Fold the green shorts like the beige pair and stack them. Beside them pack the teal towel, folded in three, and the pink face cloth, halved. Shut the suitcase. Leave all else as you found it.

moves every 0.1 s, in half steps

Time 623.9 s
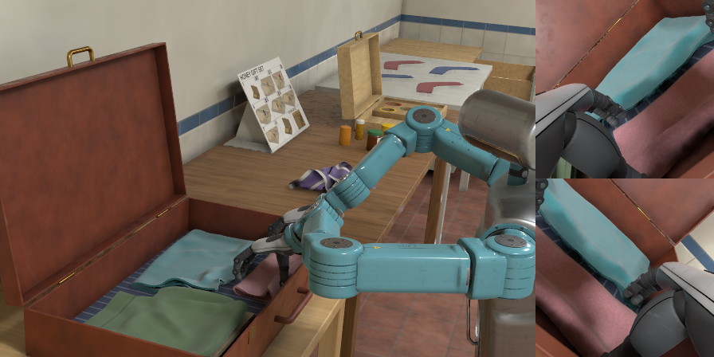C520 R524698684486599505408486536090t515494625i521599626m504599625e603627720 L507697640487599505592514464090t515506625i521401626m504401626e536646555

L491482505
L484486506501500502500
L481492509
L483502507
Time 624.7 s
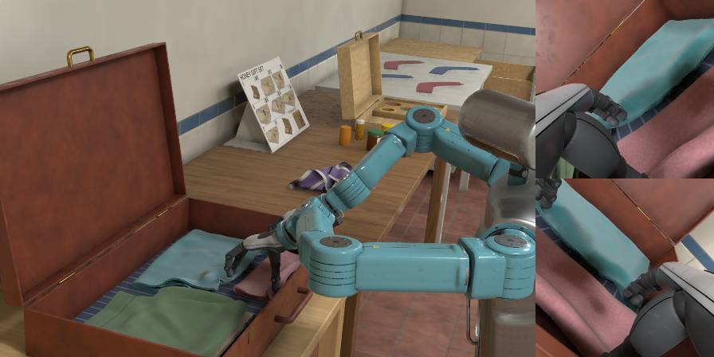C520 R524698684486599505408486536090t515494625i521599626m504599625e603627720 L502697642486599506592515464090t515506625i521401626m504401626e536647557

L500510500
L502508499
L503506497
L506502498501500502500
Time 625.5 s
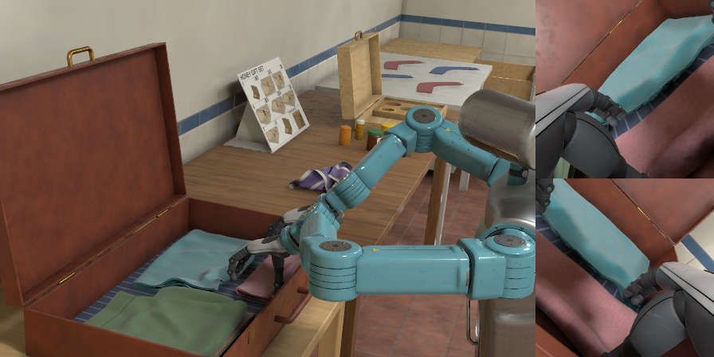C520 R524698684486599505408486536090t515494625i521599626m504599625e603627720 L504699641484599506592517464089t515506625i521401626m504401626e536648556

L510500496t500500499
L510500496
L510500496
R502500499
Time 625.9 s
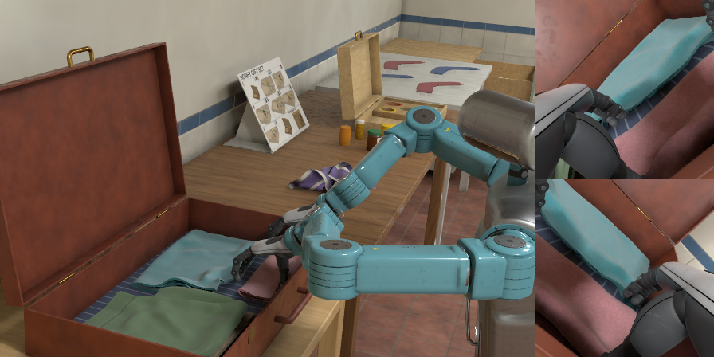C520 R524698684486599505408486536090t515494625i521599626m504599625e603627720 L506699640484599506592517464089t515505624i521401626m504401626e536647555

L504500499t500501500
R500500500 Lt500501500
L502500499
Lt500501500
hold
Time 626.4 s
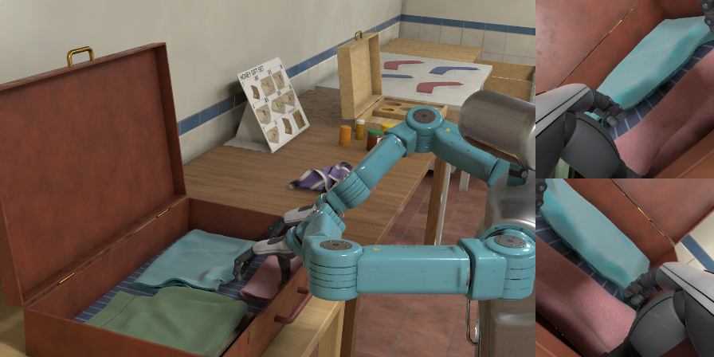C520 R524698684486599505408486536090t515494625i521599626m504599625e603627720 L507699640484599506592517464090t515506624i521401626m504401626e536647555

L500500500
R500494500 L500494500499500498500
R500486500499500498500 L500486500
R500476500 L500474500499500496500
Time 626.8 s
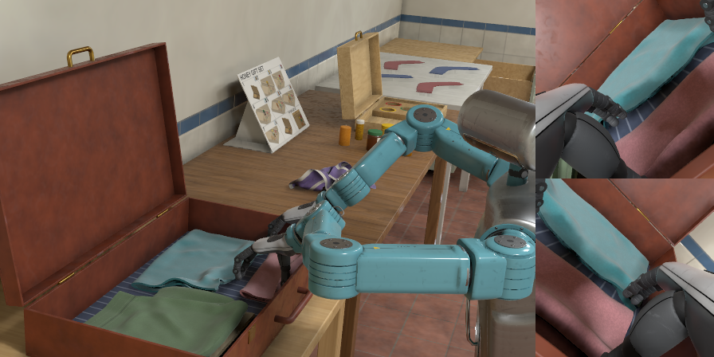C520 R524696684487599504408486536090t515494625i521599626m504599625e603626720 L507697640485599505592515464090t515506624i521401626m504401626e536646555

R500470500500500497500 L500468500498500494500
R497460500498500494500e505472493 L498460501498500491500
R496454501498500491500e505466490 L497454503498500491500
R496450501498500491500 L496450501496500490500
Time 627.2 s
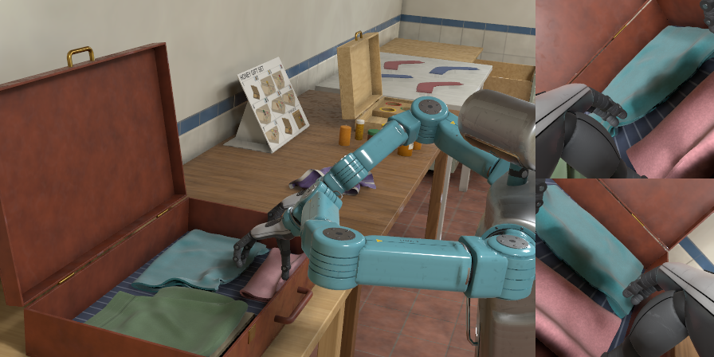C520 R524688684492600503407491536090t515494625i521599626m504599625e605620719 L507688640492600504593509464090t515506624i521401626m504401626e536642555

R494452502496500490500 L494452502495500491500
R493450504495500488500 L493450504495500491500
R494452502495500488500 L494452502495500488500e503468513
R496458501496500490500 L496456501495500488500e503470513
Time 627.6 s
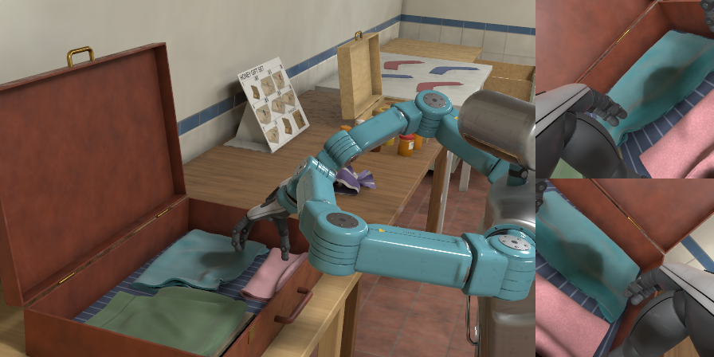C520 R523677684500600500407500536090t515494625i521599626m504599625e606616717 L506677640500600500593500463090t515506624i521401626m504401626e536636558

R497464500498500491500 L496464501496500490500e503478513
R498474501498500491500 L496474501499500493500
R497480503498500494500 L498482501499500496500
L500490500
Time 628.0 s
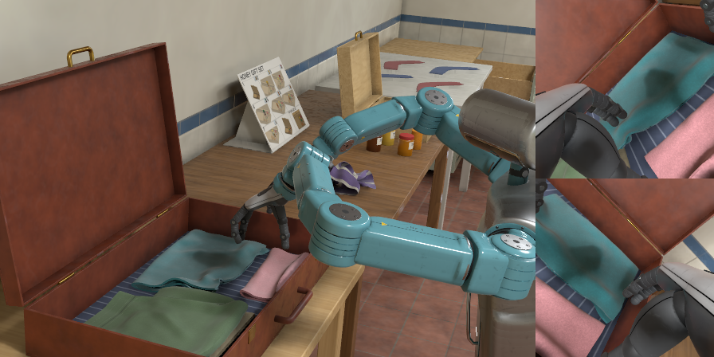C520 R523672685505600498407505536090t515494625i521599626m504599625e605614716 L505673640504600499593496463090t515506624i521401626m504401626e537632560

R500498500
hold
hold
R500502500498500501500t500502500i500498500m500498500 L501504502502500499500t500496501i500501500m500502500
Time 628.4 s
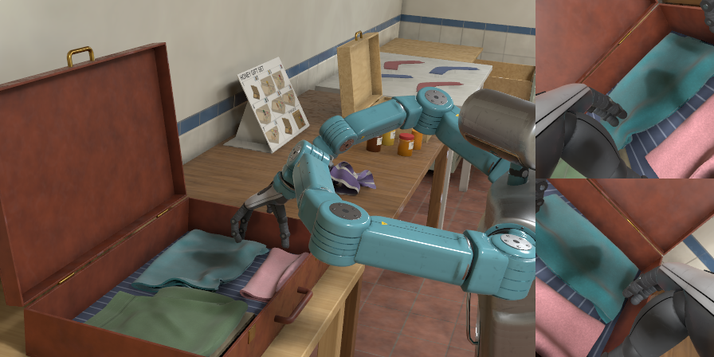C520 R523672684505600498407505536090t515495625i521599626m504599625e605614716 L505672641504600498593495463090t515506624i521401626m504401626e537632560

R500506497497500503500t500508500i500492500m500492500 L503506503504500499500t500490501i500507500m500507500
R502510496494500505500t500511500i500489500m500488500 L505510503507498499500t500487500i500510499m500511499
R503514492492500507500t500511500i500489500m500488500 L507514502510498499500i500510500m500511500
R503518492491500508500t500510500i500489500m500488500 L507518505511500501500t500491500i500510500m500512500
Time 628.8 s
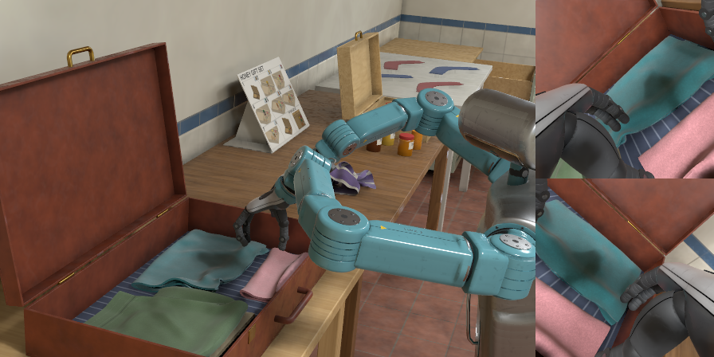C520 R523674683501600494407503536065t515506625i521586626m504586625e606615717 L507675641505600504593497464065t515493624i521412626m504413625e537634558

R502522490489500509500t500510500i500489500m500489500 L508520506514500501500m500507500
R502522490489502509500t500508500i500496500m500495500 L511522509514500498500t500492500i500505500m500502500
R502522487489502509500t500502500i500496500m500497500 L511524509514500498500t500501500i500501500m500502500
R502524485487500509500t500502500 L511524509516500500500t500497500i500504500m500504500
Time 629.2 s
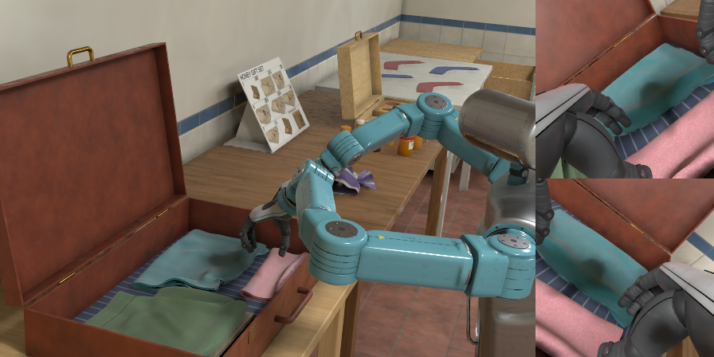C520 R523679680494599486407499537049t515514625i521578626m504579626e608618720 L509679644505599515593500464054t515488625i521418626m504419625e536639555

R501526483487500509500i500497500m500498500 L512526511516500500500t500501500i500501500m500501500
R500528482489500509500t500508499i500494499m500496499 L512528514514498498500t501486498i500509499m500504499
R498528480489500509500t500501500i500499500m500499500 L512528516514498498500t500499500i500503500m500502500
R498530483489502509500i500502500m500501500 L512530516513500499500t500496500i500504500m500503500e500520494
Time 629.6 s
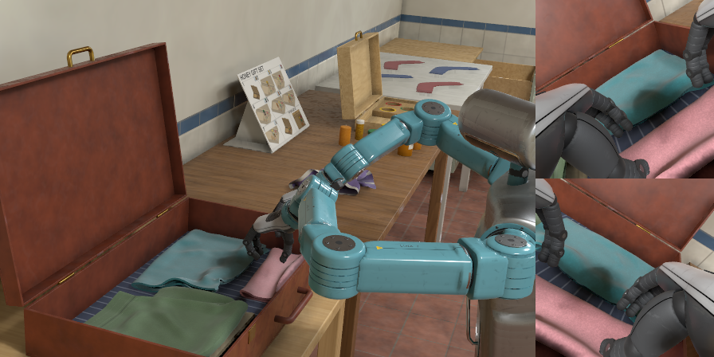C520 R523685676487597477407496537042t515518624i521575625m504576625e608623723 L511685647506597525593503465043t515482624i521424626m504423625e536644553

R501530486489502509500 L511530512513500499500t499503500i500498500m500500501e501520492
R503532492492500507500t500499500 L507530505510498499500e501520492
R503530497495500504500 L506532500506498500500t500502500
R503528497 L504530499503500500500
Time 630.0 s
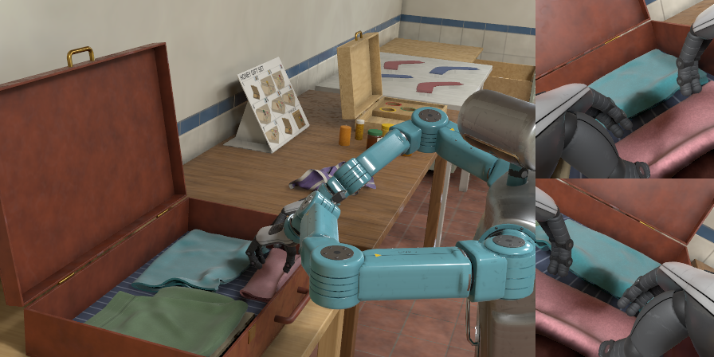C520 R523691674483595473408494538046t515516625i521577625m504578625e608628725 L513692649506595531594505466046t515483624i521423625m504422626e536648551

R503524497 L503526497m500500499
R502520499 L502520499
R500516500 L500514500
R497510503 L497510503
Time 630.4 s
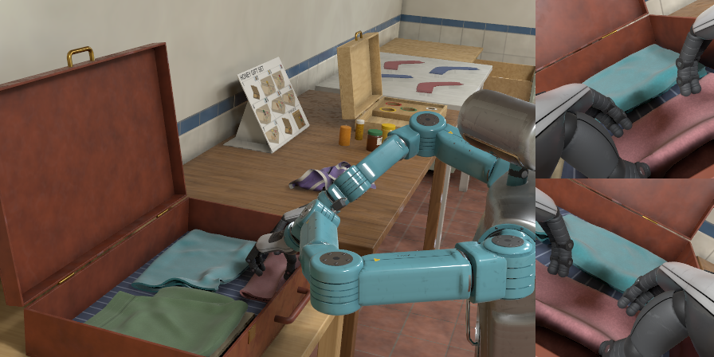C520 R523695674483595473408494538046t515516625i521577625m504578625e607631725 L513695648506595531594505465046t515484624i521423625m504423625e537651551

R494508502 L494508502
R490506504e495496494 L490506504
R488506505 L487506503
R488504505 L488506505
